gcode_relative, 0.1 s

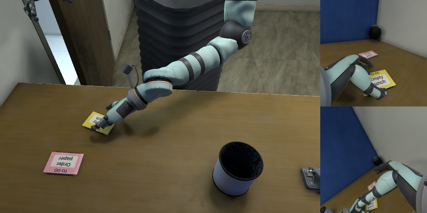R 508 18 281, -4 96 -29, 100 2 -8, 81, tips 13 -10 103, 18 89 104, 3 90 105. L 538 214 29, 34 -69 -64, -89 -45 0, 47, tips 12 1 103, 13 -80 104, 5 -37 62. Camera 669 642 545, -42 -51 -75, -76 65 -1

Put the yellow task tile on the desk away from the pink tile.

T1 G91 G1 X0.0 Y-0.1 Z0.0
T2 G91 G1 X0.0 Y-0.3 Z-3.8
